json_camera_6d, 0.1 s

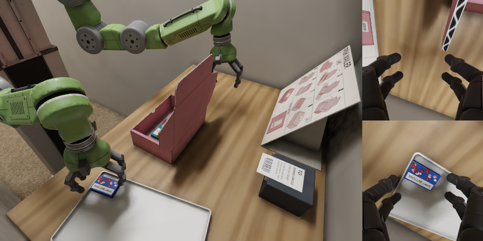R -212 155 494, -3 73 68, 97 -13 18, 82, tips 18 -50 147, 18 49 147, -18 49 147, -18 -49 147. L 174 -152 737, 21 77 60, -91 -8 42, 73, tips 18 44 146, 18 -45 146, -18 -44 147, -18 44 146. Base. Camera 1318, 3 -73 -68
{"right": {"position": [-0.212, 0.155, 0.494], "rotation": [-0.222, -0.670, 0.708, 0.975, -0.130, 0.183], "gripper": 0.082, "thumb": [0.018, -0.050, 0.147], "index": [0.018, 0.049, 0.147], "middle": [-0.018, 0.049, 0.147], "ring": [-0.018, -0.049, 0.147]}, "left": {"position": [0.174, -0.152, 0.737], "rotation": [-0.371, 0.630, -0.682, -0.906, -0.083, 0.416], "gripper": 0.073, "thumb": [0.018, 0.044, 0.146], "index": [0.018, -0.045, 0.146], "middle": [-0.018, -0.044, 0.147], "ring": [-0.018, 0.044, 0.146]}, "base": [0.000, 0.000, 0.000]}

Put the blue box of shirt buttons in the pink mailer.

{"right": {"position": [-0.213, 0.157, 0.493], "rotation": [-0.388, -0.637, 0.666, 0.921, -0.243, 0.304], "gripper": 0.084, "thumb": [0.018, -0.050, 0.147], "index": [0.018, 0.050, 0.147], "middle": [-0.018, 0.050, 0.147], "ring": [-0.018, -0.050, 0.147]}, "left": {"position": [0.174, -0.152, 0.737], "rotation": [-0.371, 0.630, -0.682, -0.906, -0.083, 0.416], "gripper": 0.073, "thumb": [0.018, 0.044, 0.146], "index": [0.018, -0.045, 0.146], "middle": [-0.018, -0.044, 0.147], "ring": [-0.018, 0.044, 0.146]}, "base": [0.000, 0.000, 0.000]}
